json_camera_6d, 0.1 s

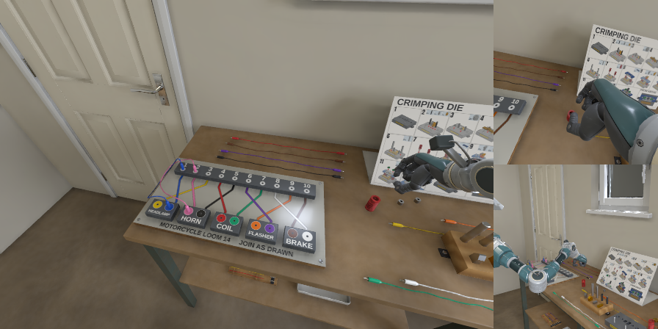R 384 45 556, -37 52 77, 44 -63 64, 11, tips 17 29 106, 17 66 108, 6 44 74, -10 40 66, -21 39 60. Base. Camera 1432, 0 -72 -69
{"arm": {"position": [0.384, 0.045, 0.556], "rotation": [-0.820, -0.572, -0.007, 0.436, -0.633, 0.639], "gripper": 0.011, "thumb": [0.017, 0.029, 0.106], "index": [0.017, 0.066, 0.108], "middle": [0.006, 0.044, 0.074], "ring": [-0.010, 0.040, 0.066], "little": [-0.021, 0.039, 0.060]}, "base": [0.000, 0.000, 0.000]}

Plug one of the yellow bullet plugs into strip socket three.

{"arm": {"position": [0.383, 0.044, 0.556], "rotation": [-0.820, -0.572, -0.007, 0.436, -0.634, 0.639], "gripper": 0.011, "thumb": [0.017, 0.029, 0.106], "index": [0.017, 0.067, 0.109], "middle": [0.006, 0.044, 0.074], "ring": [-0.010, 0.040, 0.066], "little": [-0.021, 0.039, 0.060]}, "base": [-0.012, -0.036, -0.001]}
